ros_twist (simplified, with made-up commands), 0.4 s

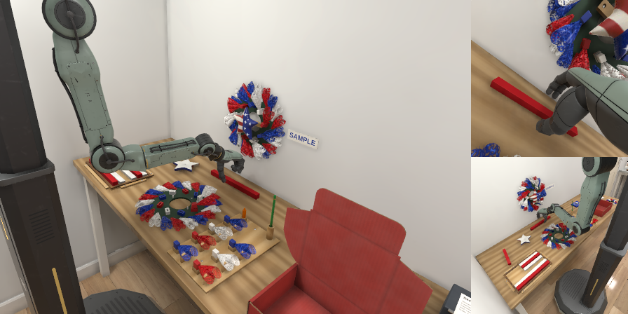R 616 -124 870, 24 -1 -97, 97 -5 24, 70, tips 20 12 149, 31 101 150, 8 101 150, -13 48 80. Camera -251 -872 1479, 70 59 -41, 66 -75 6

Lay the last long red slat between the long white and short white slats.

twist: {linear: {x: 0.008, y: -0.001, z: -0.091}, angular: {x: -0.01, y: 0.09, z: 0.00}}
gripper: {position: 0.070}
thumb: {thumb_x: 0.000, thumb_y: 0.000, thumb_z: 0.000}
index: {index_x: 0.000, index_y: 0.000, index_z: 0.000}
middle: {middle_x: 0.000, middle_y: 0.000, middle_z: 0.000}
ring: {ring_x: 0.000, ring_y: 0.000, ring_z: 0.000}
